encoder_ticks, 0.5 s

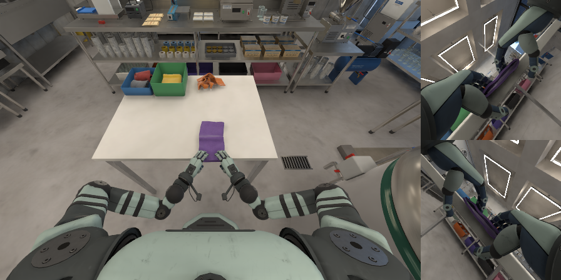R joints 41 41 65 116 -69 20 -149, 420 -43 791, 65 37 -66, 58 32 75, 56, tips 12 5 104, 18 74 105, 3 74 105, -11 74 102. L joints 43 39 63 116 -70 22 -149, 418 30 792, 65 -38 -66, -58 32 -75, 56, tips 13 -5 105, 17 -73 106, 3 -74 105, -11 -74 102. Torso joints 688. Base. Head 0 56. Camera 124 0 1409, 56 0 -83, 0 -100 0
2517,2515,2790,3371,1265,2276,357,56,12,5,104,18,74,105,3,74,105,-11,74,102,2534,2487,2768,3367,1246,2294,349,56,13,-5,105,17,-73,106,3,-74,105,-11,-74,102,688,0,0,2048,2048,2685

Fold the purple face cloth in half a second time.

2521,2514,2792,3370,1270,2280,361,51,12,9,104,17,70,105,4,71,105,-11,71,102,2538,2486,2769,3365,1251,2297,354,51,13,-8,105,17,-68,106,4,-70,105,-11,-71,102,687,0,0,2048,2048,2684
